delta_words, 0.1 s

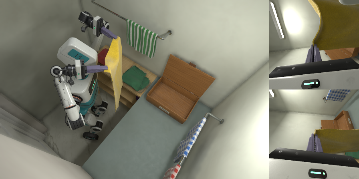R -136 751 587, 95 19 26, -20 98 2, 3. L -96 751 847, 84 19 -51, -21 98 2, 3. Base. Camera 2303, 4 86 51, 100 -5 0

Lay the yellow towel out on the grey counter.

R right 0 tipaway 0 open 2 L left 1 tipaway 0 close 3 B528499433
